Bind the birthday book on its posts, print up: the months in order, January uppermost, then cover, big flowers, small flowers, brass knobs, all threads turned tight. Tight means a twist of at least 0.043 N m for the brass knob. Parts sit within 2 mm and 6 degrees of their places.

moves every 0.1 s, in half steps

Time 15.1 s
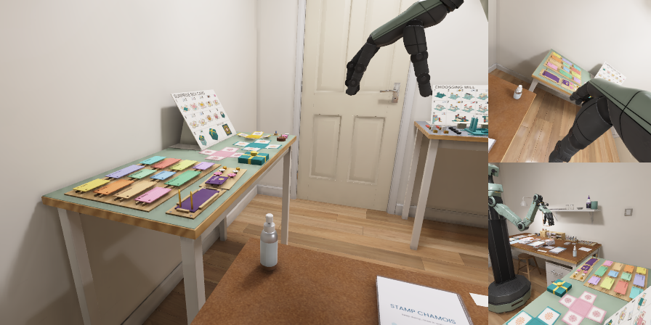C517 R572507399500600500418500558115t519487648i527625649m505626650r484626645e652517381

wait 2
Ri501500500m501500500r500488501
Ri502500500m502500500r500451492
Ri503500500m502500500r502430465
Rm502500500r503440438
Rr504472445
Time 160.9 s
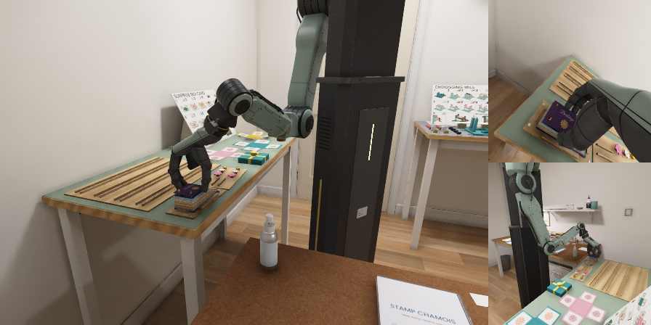C517 R463570427500600499407501538051t519520649i531590650m508590650r487552567e543538485

hold
hold
hold
R500504500
R500508500
R500506500
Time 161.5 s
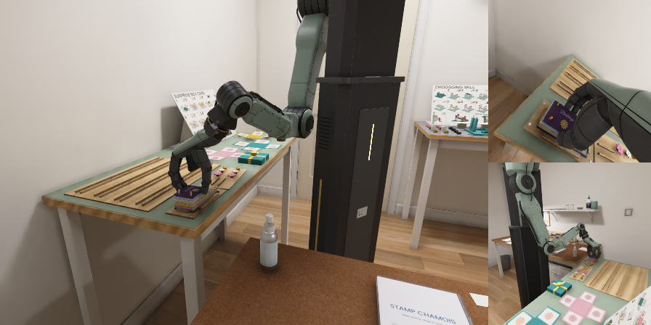C517 R463571427500600499408501538051t519520649i531590650m508590650r487552567e543538486

R500502500
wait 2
Rt499508499i500496499m500496499
Rt500503500i500499500m500499500
Rt500499500i500501500m500501500
hold
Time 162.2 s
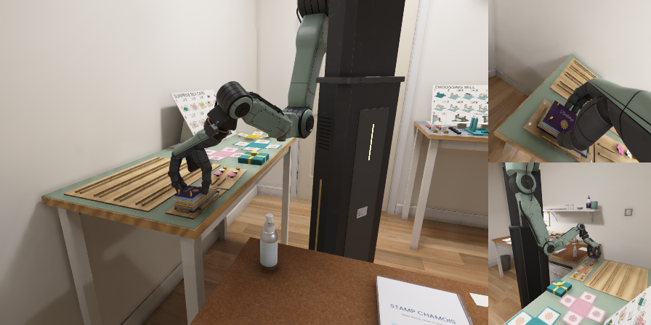C517 R463572427500600499407501538053t519519649i531591650m508591650r487552567e543538486

Rt500499500i500501500m500501500
Ri500501500m500501500
Rt500497500i500503500m500503500
Ri500503500
Rt501498500i500503500r500499502
Rt501500500r500498506
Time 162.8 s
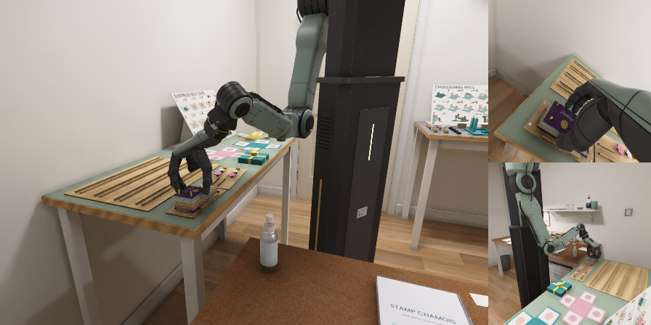C517 R463572427500600499407501538060t519516649i531595650m508595650r487551567e543538486

R500496500t501501500r500499507
R500482500r500499507
R500466500t500501500r500499506
R503460501r500498505
R503462501
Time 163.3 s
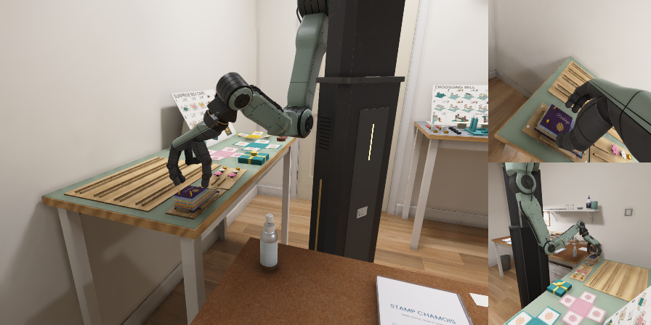C517 R463565427500600498408501538059t519516649i531595650m508595650r487549578e542538484

R500478500r500500502
hold
hold
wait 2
Rt500497500i499504501m500495498
Rt500488501i496514501m499475485
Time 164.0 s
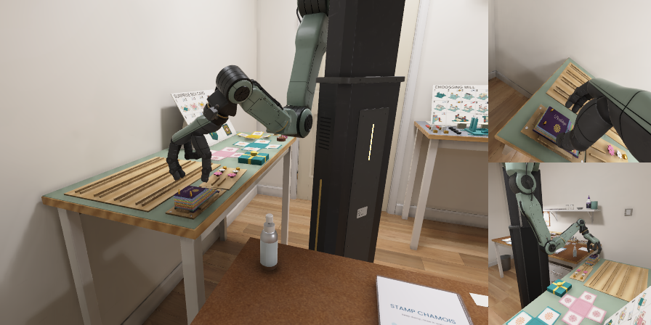C517 R463563427500600499407501538060t519516649i531596651m508594650r487549580e541537484

Rt500479500i494522500m499461462
Rt500477499i492520499m500467451
Rt500482497i493515497m501483461
Rt500490498i495508498m501496478
Rm500499490
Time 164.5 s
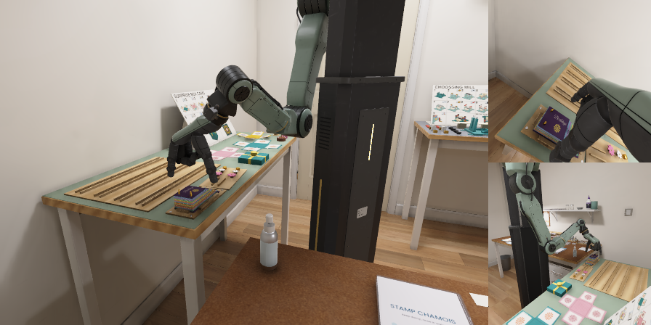C517 R463563427500600499407501538080t519489648i521624649m508553595r487549580e541537484

Rm500500495
R502500503t500506501i499499500
R509502520t500510501i499497501
R519504538t500512501i499494501
R526506552500502500500t500511500i500492500
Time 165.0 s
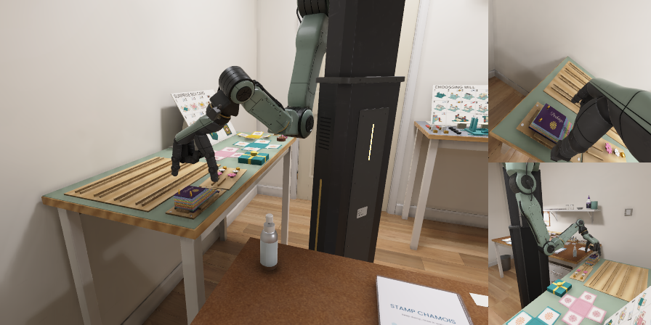C517 R465563430500600499408501538072t519495649i519620650m508553590r487549580e544539487

R529508560500506500500t500511500i500490500
R528508563500508500500t500511500i500490500
R530508565500510500500t500510497i500490500
R531508563503512501500t500510490i500490496
R531510563503514501500t502511483i501490490
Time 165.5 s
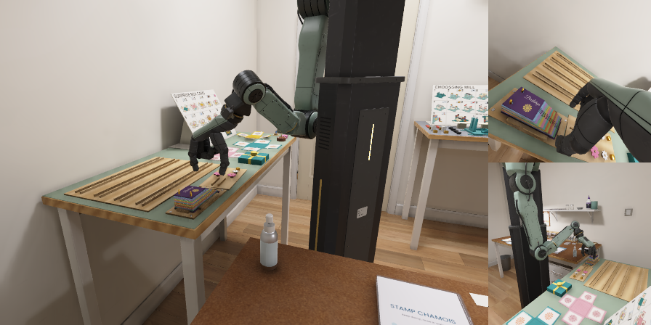C517 R474565448500600498411500545044t520514646i519602649m508553590r487549580e553542500

R531508563502514499500t502508483i501491485
R530508565502512499500t502506489i502491484
R528508563502512499500t501506496i502491490
R530510562503514501500t500503499i499500502
R530510562503512501500t500505499i499500503m500500498r500500498
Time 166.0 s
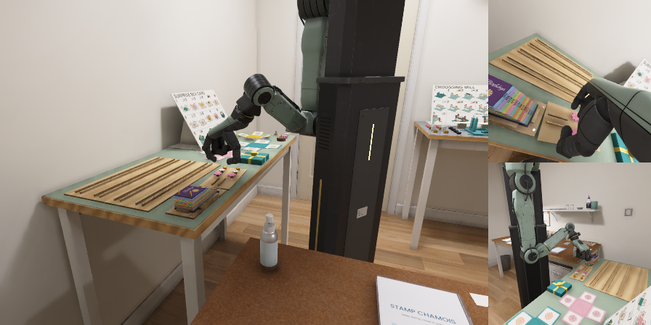C517 R482568466500600499417500556025t522526629i522588632m508553590r487549580e563543512

R529512560502510499500t500499500i501498498m501500500r500499500
R523520552500510500500t500501500i501498495r500500501
R518528541501508502500i500499497m500500501r500500501
R512532525i500498499
R505532511i500496499m500500499r500500499
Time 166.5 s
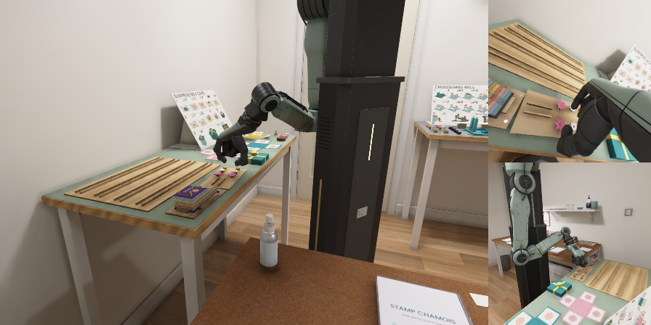C517 R488574479499600500422499562023t522527629i522587630m508553590r487548580e573541522

R501520502i500499500m499500500r500500499
Rt500501500i500499500m499500500
Rm500500501r500500501
Rr500500501
R500502500
R500510500499502498500
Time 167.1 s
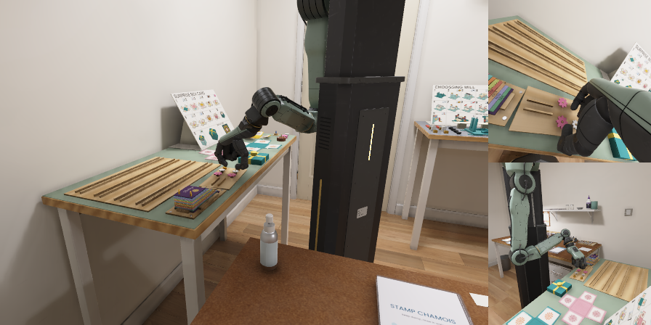C517 R488576479499600500422499562021t522528629i522585630m508553590r487548580e574541523

R499520498501502497500t500499500
R499522498
R499522498
R500520500
R500516500
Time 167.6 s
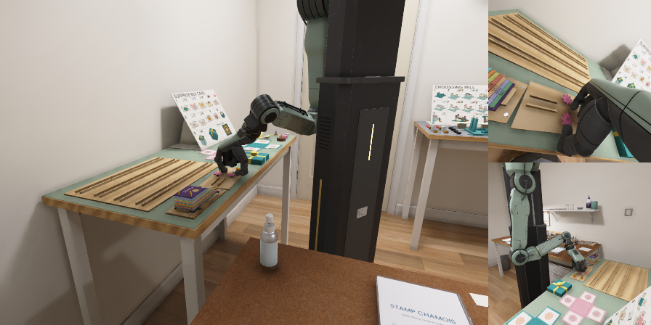C517 R488582479500600500422500563022t522528629i522585630m508553590r487548580e574541523

R500510500
hold
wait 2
Rt500503500i500497500
Rt500505500i500495500
hold
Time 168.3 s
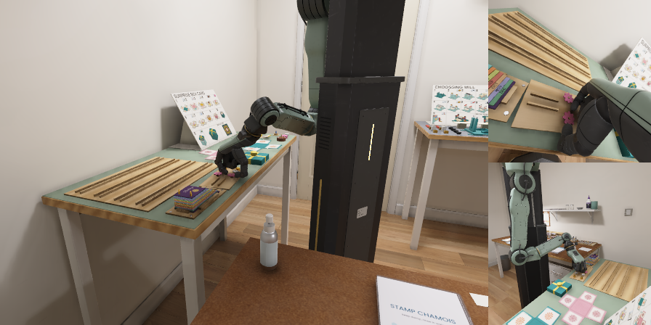C517 R488583479500600500422500563018t522530629i523582630m508553590r487548580e574541523

Ri500495500
Rt500502500i500495500
hold
Rt500497500i500495500
Ri500498500
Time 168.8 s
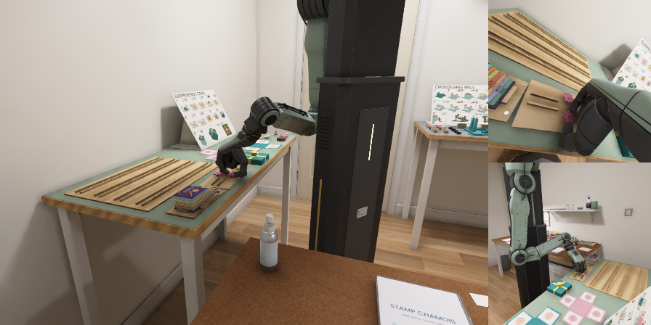C517 R488583479500600500422500563012t522532629i523576631m508553590r487548580e574541523

Rt500502499i500499499m500500499r500500499
Rt501506498i501497498m500499496r500500496
hold
Rt501503499m500500496r500500496
R500494500m500500496r500500497
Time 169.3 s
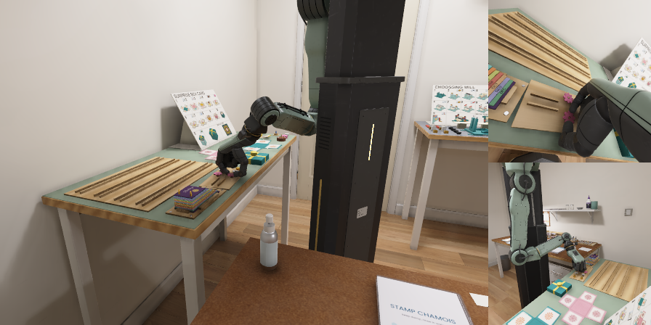C517 R488583479500600500422500563010t523534628i524575630m508552586r487548576e574541523

R500482500t500503499i500496499m500500496r500500497
R500466500m500500496r500500497
R501450497m500500496r500501497
R494446480500496500500
R481454455500488500500m500500496r500501497
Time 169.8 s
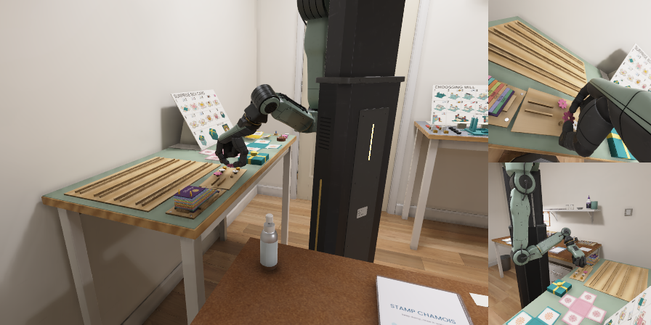C517 R488574478500600500422500563009t523535629i524575630m508552580r487549572e571542520

R471468433500480500500
R465484417500472500500m500501498r500501497
R462496409500466500500
R463498407500464500500m500502499r500502499
R463498407500462500500
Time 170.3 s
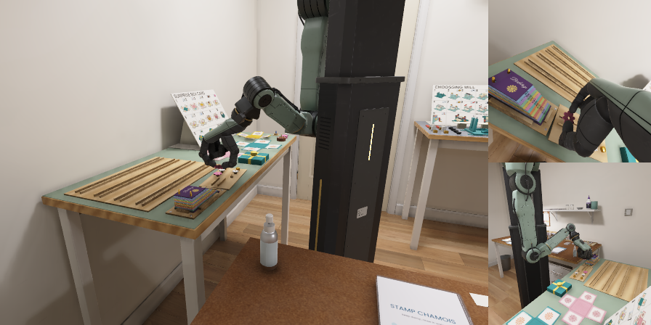C517 R478569455500600501408500539010t523535629i524575630m508553577r487551568e559543508

R463498407498460501500
R463498407497462499500
R463498407497466499500
R464498411497472502500
R466500414497478502500
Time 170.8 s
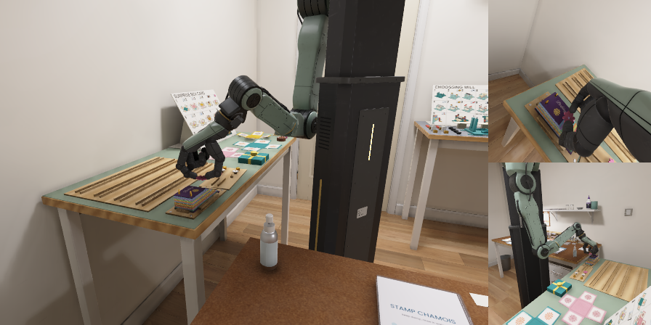C517 R468568429500600501400500506010t523535629i524575630m508554576r487552568e549541494

R473504432498488501500
R482514456498496501500
R493516478
R498508494t499503498i501495499
hold
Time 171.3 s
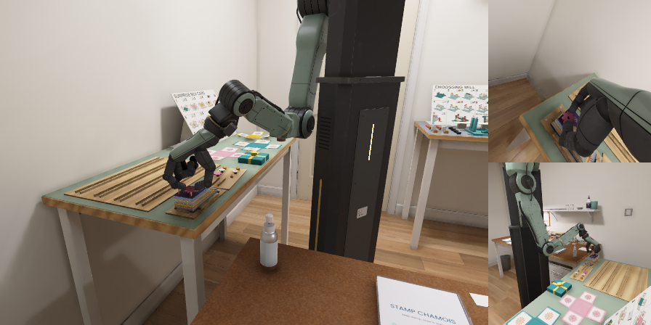C517 R464570418499600500400499501010t523535629i524575630m508554576r487552568e544539487

hold
hold
R499500498
R501502497499500498500
R503504498
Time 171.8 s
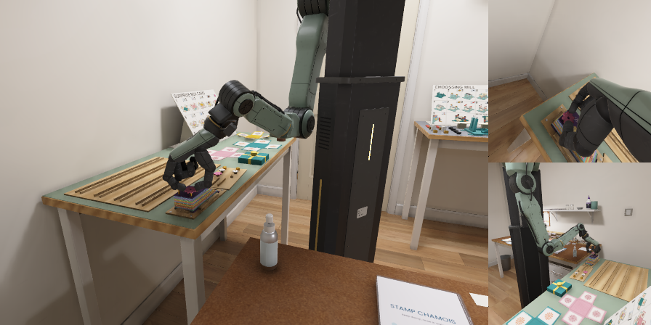C517 R464571417500600500400500501010t522535629i524575631m508554576r487552568e544539487

R502508499
R500514500
R500514500
R500510500
hold
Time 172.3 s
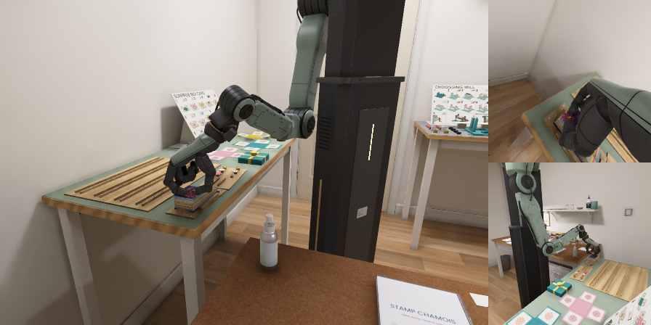C517 R464574417500600500400500501010t522535629i524575631m508554576r487552568e544539488

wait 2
Rt500502499i501497499
Rt499500500i500499500
Rt500499500i500501500
hold
Rt501498500i500502500
